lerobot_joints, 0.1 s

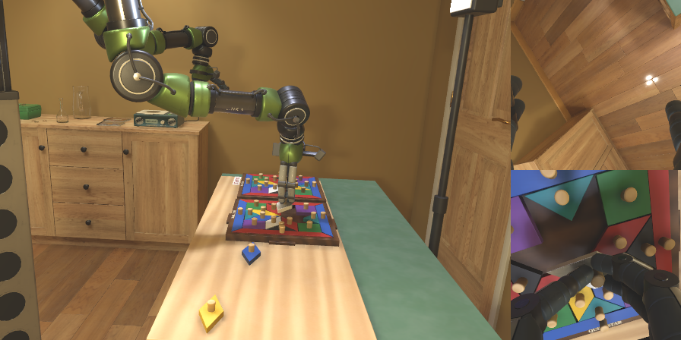R joints 29 2 84 31 -72 112, 458 -388 87, -10 -6 -99, -84 -53 12, 2, tips 0 -11 145, 12 4 145, -12 13 147. L joints 0 37 61 0 -110 0, 727 220 255, 48 0 -88, -88 0 -48, 126, tips 0 75 145, 12 -74 147, -12 -74 147. Torso joints 831. Base. Camera -350 -1049 427, 70 67 -25, 70 -71 4
{"right_j1.pos": 29.4, "right_j2.pos": 1.9, "right_j3.pos": 84.2, "right_j4.pos": 30.8, "right_j5.pos": -71.6, "right_j6.pos": 112.2, "right_grip.pos": 2, "right_thumb_x.pos": 0.0, "right_thumb_y.pos": -10.8, "right_thumb_z.pos": 145.2, "right_index_x.pos": 11.5, "right_index_y.pos": 4.3, "right_index_z.pos": 145.1, "right_middle_x.pos": -11.5, "right_middle_y.pos": 12.6, "right_middle_z.pos": 146.8, "left_j1.pos": 0.0, "left_j2.pos": 36.9, "left_j3.pos": 61.3, "left_j4.pos": 0.0, "left_j5.pos": -109.5, "left_j6.pos": 0.0, "left_grip.pos": 100, "left_thumb_x.pos": 0.0, "left_thumb_y.pos": 75.2, "left_thumb_z.pos": 145.4, "left_index_x.pos": 11.5, "left_index_y.pos": -74.1, "left_index_z.pos": 146.5, "left_middle_x.pos": -11.5, "left_middle_y.pos": -74.1, "left_middle_z.pos": 146.5, "t1.pos": 830.9, "forward.pos": 0.0, "left.pos": 0.0, "turn_left.pos": 0.0}

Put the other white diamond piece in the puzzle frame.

{"right_j1.pos": 23.9, "right_j2.pos": 6.0, "right_j3.pos": 78.2, "right_j4.pos": 29.7, "right_j5.pos": -65.9, "right_j6.pos": 118.0, "right_grip.pos": 0, "right_thumb_x.pos": 0.0, "right_thumb_y.pos": -7.7, "right_thumb_z.pos": 143.3, "right_index_x.pos": 11.5, "right_index_y.pos": 4.0, "right_index_z.pos": 144.9, "right_middle_x.pos": -11.5, "right_middle_y.pos": 7.0, "right_middle_z.pos": 144.8, "left_j1.pos": 0.0, "left_j2.pos": 36.8, "left_j3.pos": 61.5, "left_j4.pos": 0.0, "left_j5.pos": -109.6, "left_j6.pos": 0.0, "left_grip.pos": 100, "left_thumb_x.pos": 0.0, "left_thumb_y.pos": 75.2, "left_thumb_z.pos": 145.4, "left_index_x.pos": 11.5, "left_index_y.pos": -74.1, "left_index_z.pos": 146.5, "left_middle_x.pos": -11.5, "left_middle_y.pos": -74.1, "left_middle_z.pos": 146.5, "t1.pos": 830.9, "forward.pos": -0.1, "left.pos": 0.0, "turn_left.pos": 0.0}
